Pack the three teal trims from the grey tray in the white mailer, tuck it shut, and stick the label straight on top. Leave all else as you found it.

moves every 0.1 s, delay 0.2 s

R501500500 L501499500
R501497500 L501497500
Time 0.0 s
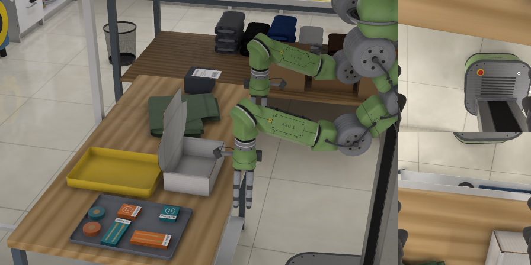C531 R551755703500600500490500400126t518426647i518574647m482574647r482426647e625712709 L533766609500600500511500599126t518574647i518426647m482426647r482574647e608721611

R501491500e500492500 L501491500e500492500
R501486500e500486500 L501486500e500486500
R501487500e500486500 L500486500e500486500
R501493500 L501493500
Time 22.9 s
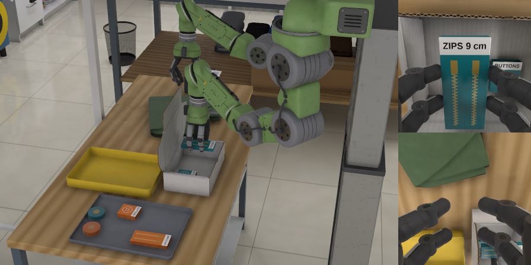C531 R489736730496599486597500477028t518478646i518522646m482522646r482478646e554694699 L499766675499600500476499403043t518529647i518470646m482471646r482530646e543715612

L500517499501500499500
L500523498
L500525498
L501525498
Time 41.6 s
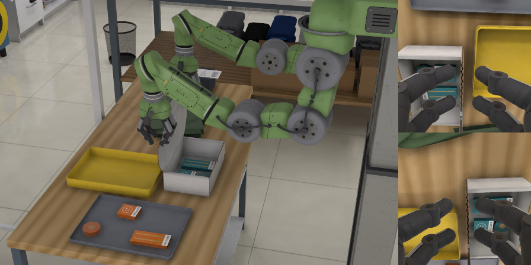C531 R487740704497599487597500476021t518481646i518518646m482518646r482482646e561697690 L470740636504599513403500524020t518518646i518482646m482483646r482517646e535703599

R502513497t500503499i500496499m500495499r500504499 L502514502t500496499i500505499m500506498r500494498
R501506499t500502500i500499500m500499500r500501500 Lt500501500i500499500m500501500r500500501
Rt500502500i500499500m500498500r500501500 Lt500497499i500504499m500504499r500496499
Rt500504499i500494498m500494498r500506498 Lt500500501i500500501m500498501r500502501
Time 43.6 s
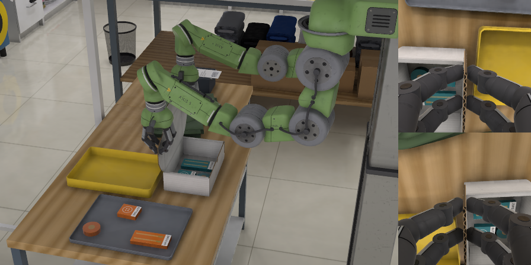C531 R487746704496599487596500471000t518493647i518508646m482507647r482493646e562701690 L471746637503599514402500518000t518508646i518493646m482492646r482507646e537707599

R506499497500515500500 L506499499500485501500
R506500497500517500500 L507500499500484501500
R506499496500518500500 L507499500500482500500
R506499496500518501500 L507499500501481500500
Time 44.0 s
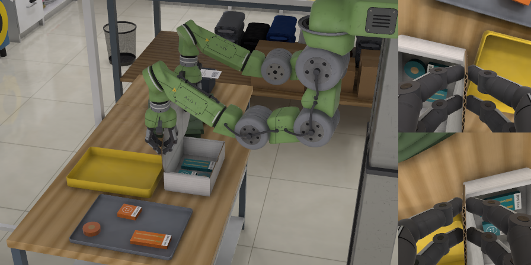C531 R489746703493599488587500450000t518493647i518507646m482508647r482493646e565704689 L473746636499599514400499497000t518508646i518493646m482492646r482507646e541708598

R506500495500519502500 L508499501501481501500
R507500495500520502500 L509500501501481502500
R508500494500520501500 L509500501501480502500
R507500493500520502500 L509500502501480502500i500505498r500493497
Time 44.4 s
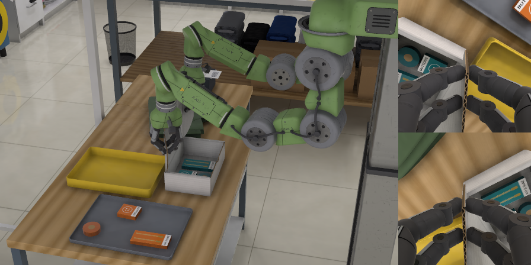C531 R492746701488599491570502428000t518493647i518507646m482508647r482493646e570708687 L476746637494599514405498469000t518508646i518493646m482492646r482507646e546709597

R507500493499520503500 L509500502501480502500
R507500494499519503500 L509500503502480502500
R506501493499519503500 L509501503502481502500
R505501493499519503500 L508501503502482503500
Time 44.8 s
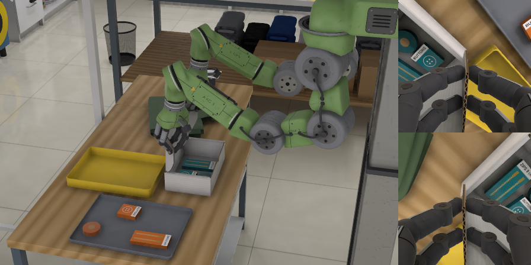C531 R494746699483598495546503411000t518493647i518507646m482507647r482493646e575713684 L479746637487598512418496443000t518508646i518493646m482492646r482507646e551711595

R506501493499518503500 L508501503503482503500
R506501493499517504500 L509501503503483503500
R507501493499517505500 L509502503503483504500
R507502492499518506500 L510502503504482505500
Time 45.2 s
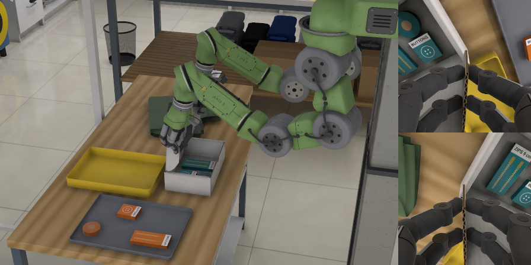C531 R496747696477597499521504402000t518493647i518507646m482507647r482492646e580717682 L482747639480597511436495423000t518508646i518493646m482492646r482507646e557712594

R508503492499518507500 L511503503505482506500
R508504492499518509500e524510494 L511504502505483507500
R509505492499516510500 L511505502505484508500
R509505493499515510500 L512506502506485508500
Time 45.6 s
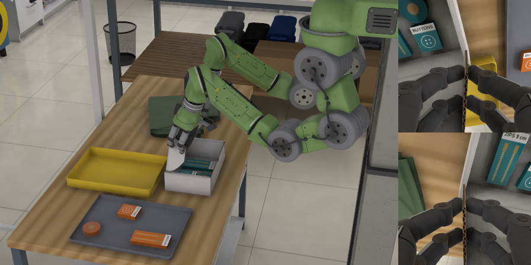C531 R499748694468594505494504400000t518493647i518507646m482507647r482492646e588721680 L485748640468594510459496409000t518508646i518493646m482492646r482507646e564715591

R509506494499513510500 L511506502506488509500
R509507494499510511500 L511507501506490509500
R510508495500507513500 L511509500506492511500
R512510495501506514500 L513511499506494513500
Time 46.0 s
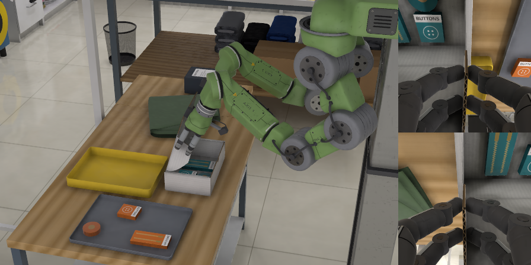C531 R502750691455589511475500403000t518493647i518507646m482507647r482492646e600726678 L490750641455589511477500403000t518508646i518493646m482492646r482507646e573719586

R513512496502505516500 L514513498506496515500
R513514496502503517500 L513515497505498516500
R512514496503501517500 L512516497505499516500
R511514497504501517500 L511516497504500516500
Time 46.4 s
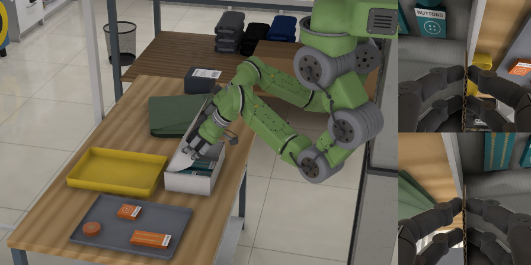C531 R507755689438577517469496405000t518493647i518507646m482507647r482492646e620728677 L494755640437576514483504402000t518508646i518493646m482492646r482507646e583723575

R509515497504500516500 L510516497504500516500
R508515498504500515500 L509517497504500515500
R508514499504499515500 L508517497503501515500
R507514500506498514500 L506517497500502515500
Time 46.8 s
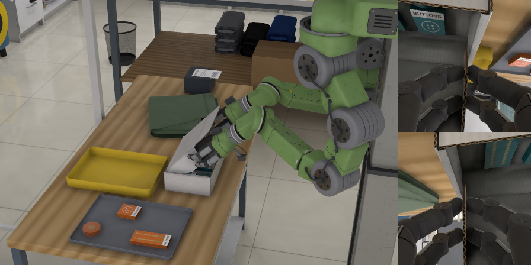C531 R511761688422559521470494405000t518493647i518508646m482507647r482492646e636726679 L498760639421559518483506402000t518508646i518493646m482492646r482507646e589724563

R506513500507497512500 L505515497498503514500
R504510500507496509500 L503512497498504511500
R502506500505497506500 L502509498498503507500
hold
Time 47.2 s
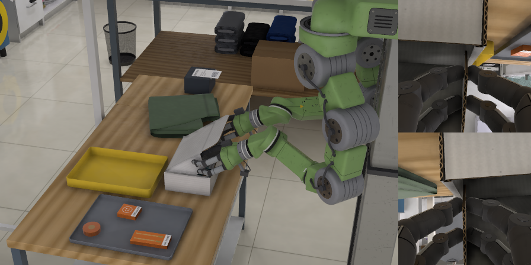C531 R513766688413543522475498403000t518493647i518508646m482507647r482492646e643724681 L500765638412543521477502403000t518508646i518493646m482492646r482507646e589726557

hold
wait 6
Lt500497498i500502499m500505498r500496498
Lt500501500i500501500m500501500r500499500
Li500499500m500499500r500501500
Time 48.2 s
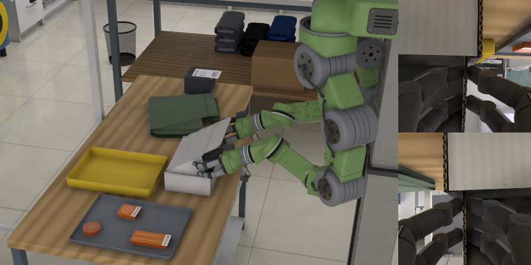C531 R513766688411541522476500403000t518493647i518508646m482507647r482492646e643724681 L500766638411541522476501403000t518509646i518493646m482492647r482508647e589726557

Lt500501500i500498500m500498500r500501500
Li500499500m500499500
Lt500501500i500498500m500499500r500501500
R500500500 Lt500504500i500496500m500497500r500503500
Lt500503500
Lm500497500r500503500
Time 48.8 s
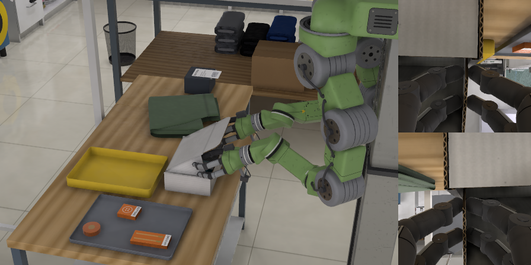C531 R513766688411541522476500403000t518493647i518508646m482507647r482492646e643724681 L500766638411541522476500403004t518511647i518491646m482490647r482510647e589726557

Li500498500m500498500
L504498498t500503500i500496500m500496500r500504500
L511495496r500504500
L518492495t500505500i500495500m500495500r500505500
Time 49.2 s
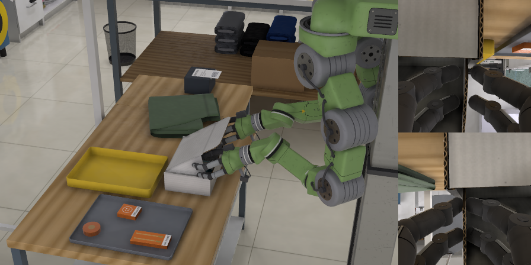C531 R513766689411541522476500403000t518493647i518508646m482507647r482492646e643724681 L501766638411541521477500403012t518514646i518487646m482487647r482513647e589726556

L521490494i500496500m500496500r500504500
L518490486499501499500t500504500i500495501m500495500r500505500
L511492473498501498500t500504500i500495501m500495500r500505500
Re500499500 L501491463498500496500t500505500i500495500m500495500r500505500e525485476
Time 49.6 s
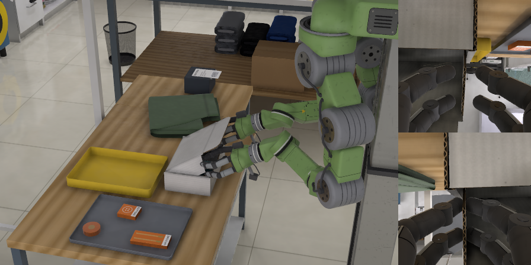C531 R513766689411541522476500403000t518493647i518508646m482507647r482492646e643724681 L509762634412542522476500403022t518519647i518481646m482481647r482519647e588723549

Re500498500 L492487461497498494500t500504500i500496500m500496500r500504500e539490488
Re500498500 L481480469496495492500t500504500i500496500m500496500r500504500e538501511
L470473482494491491500t500504500i500495500m500495500r500505500e519512536
L462470494493488490500t500504500i500495500m500495500r500505500e491520552
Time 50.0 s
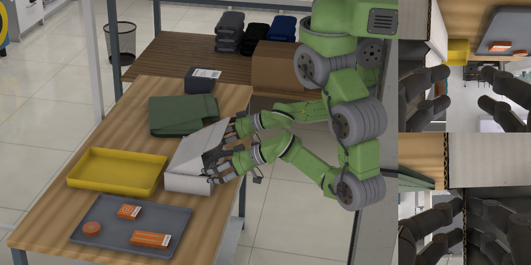C531 R513766688411541522476500403000t518493647i518508646m482507647r482492646e643724681 L506757619415550518478498402033t518525647i518476647m482476647r482524647e602719545

L459470502493487488500t500504500i500495500m500495500r500505500e466522560
L460478512492486485500t500504500i500496500m500496500r500504500
R499501501500500500500 L464490524491485483500t500505500i500495500m500495500r500505500
L470500533491485483500t500504500i500496500m500496500r500504500
